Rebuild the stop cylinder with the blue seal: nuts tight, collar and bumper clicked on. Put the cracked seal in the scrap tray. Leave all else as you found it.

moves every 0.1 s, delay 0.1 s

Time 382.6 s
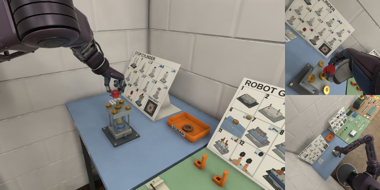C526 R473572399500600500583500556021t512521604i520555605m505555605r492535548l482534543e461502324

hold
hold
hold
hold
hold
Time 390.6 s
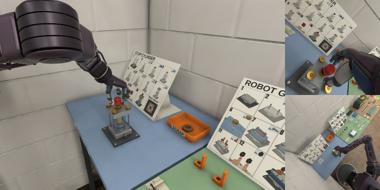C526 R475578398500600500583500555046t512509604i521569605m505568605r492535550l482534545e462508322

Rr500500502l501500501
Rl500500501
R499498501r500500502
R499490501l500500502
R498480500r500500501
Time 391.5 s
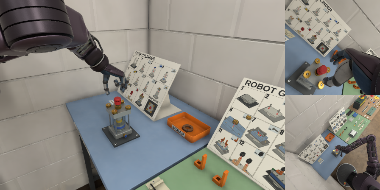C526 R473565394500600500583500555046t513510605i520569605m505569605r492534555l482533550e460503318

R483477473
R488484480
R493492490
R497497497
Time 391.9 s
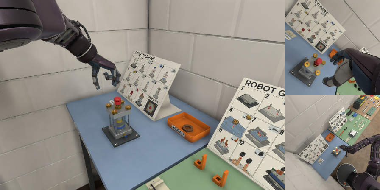C526 R467556384500600500583500555046t513510605i520569605m505569605r492534555l482533550e455499306

hold
hold
hold
hold
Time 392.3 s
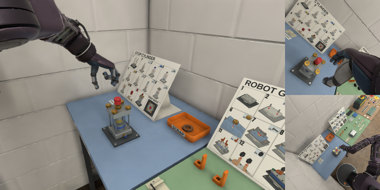C526 R467556384500600500583500555046t513510605i520569605m505569605r492534555l482533550e454499304

hold
hold
hold
hold
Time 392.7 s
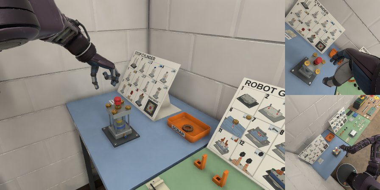C526 R467556384500600500583500555046t513510605i520569605m505569605r492534555l482533550e454499304

hold
hold
hold
hold
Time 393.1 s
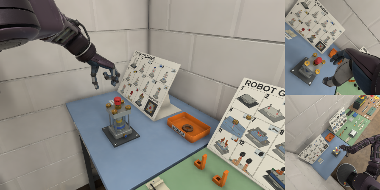C526 R467556384500600500583500555046t513510605i520569605m505569605r492534555l482533550e454499304

done
